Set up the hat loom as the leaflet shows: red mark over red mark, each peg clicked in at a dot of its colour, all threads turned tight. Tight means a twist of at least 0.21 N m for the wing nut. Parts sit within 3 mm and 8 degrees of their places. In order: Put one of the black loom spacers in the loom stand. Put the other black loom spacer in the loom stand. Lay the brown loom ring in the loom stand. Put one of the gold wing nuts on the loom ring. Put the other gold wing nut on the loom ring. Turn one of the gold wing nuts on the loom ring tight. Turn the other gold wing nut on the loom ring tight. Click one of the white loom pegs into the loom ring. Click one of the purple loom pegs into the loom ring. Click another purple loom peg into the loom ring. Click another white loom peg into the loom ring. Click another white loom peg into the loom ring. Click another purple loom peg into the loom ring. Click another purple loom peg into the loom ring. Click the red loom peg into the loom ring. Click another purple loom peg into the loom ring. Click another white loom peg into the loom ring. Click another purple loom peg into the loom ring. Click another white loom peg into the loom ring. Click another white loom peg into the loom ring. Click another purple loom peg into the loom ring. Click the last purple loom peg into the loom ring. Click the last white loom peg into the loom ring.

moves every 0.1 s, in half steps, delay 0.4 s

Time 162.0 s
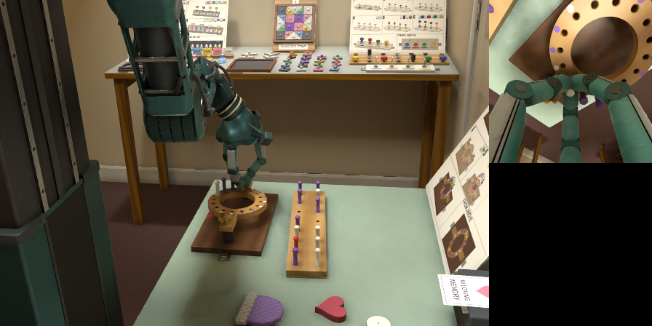C523 R492631526500600501401500486001t500491651i507504651m492505651e470569457

R501500498t500498500i501501500m499501500
R501498498t500498500i502501500m499501500
R501492498t500494500i506504500m496503500
R501474498i507504500m494503500
R504458499t500495500i505503500
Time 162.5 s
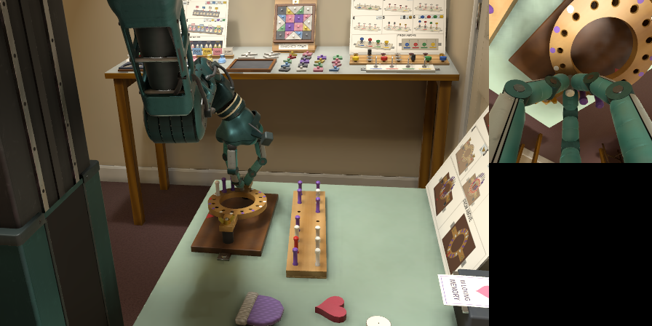C523 R492630526500600501401500486006t500489652i509505652m489506652e470569457

R527464502500506500500t500498501m498501501
R554482501500514500500t500499501
R579500500498520499500
R596512501500522500500
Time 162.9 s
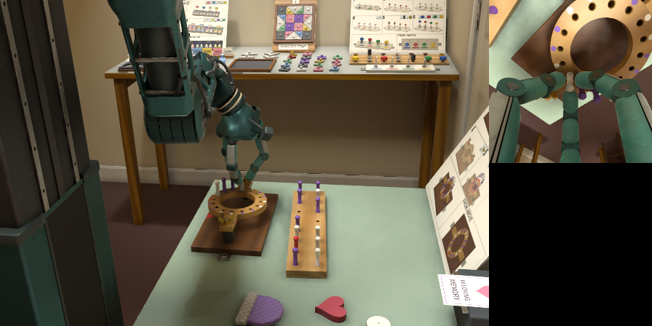C523 R492625526500600501401500486018t500483652i515509652m485509652e470569457

R602518501500522500500
R600520500500522500500
R592520500501520498500
R577520500501518498500
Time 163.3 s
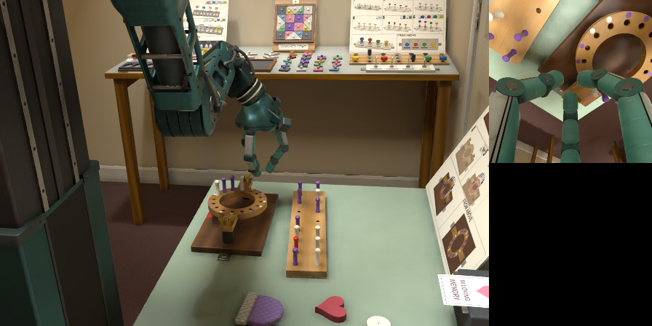C523 R508624526500600500400500499019t500482653i515509652m484509652e476567461

R558524500501514498500
R540526499501512498500
R519522499
R504516501
